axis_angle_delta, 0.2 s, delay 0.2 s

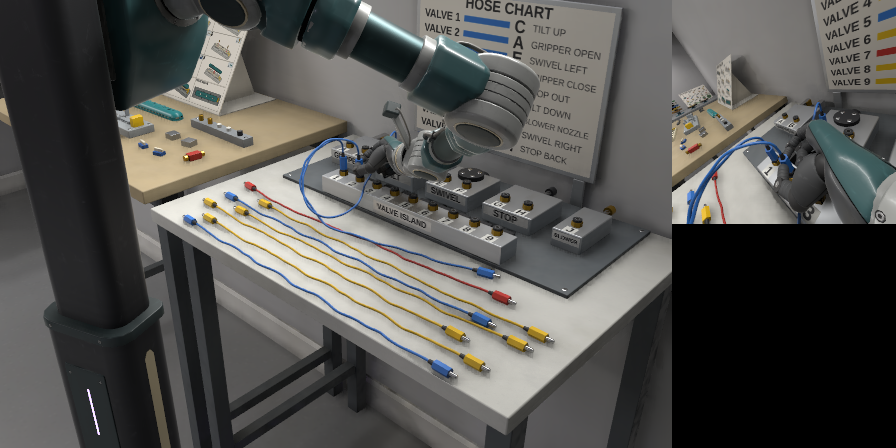R 484 -122 72, -7 84 -53, 99 13 7, 1, tips 17 35 106, 18 57 108, 6 45 62, -10 43 55, -22 42 50. Base. Camera -656 -643 600, 79 39 -46, 43 -90 -2

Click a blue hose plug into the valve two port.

position: 0.0 0.0 0.0; gripper: 0.0; thumb: 0.2 0.9 -0.4; index: 0.2 -0.8 -0.5; middle: 0.0 0.0 0.0; ring: 0.0 0.0 0.0; little: 0.0 0.0 0.0
base: 0.0 0.0 0.0
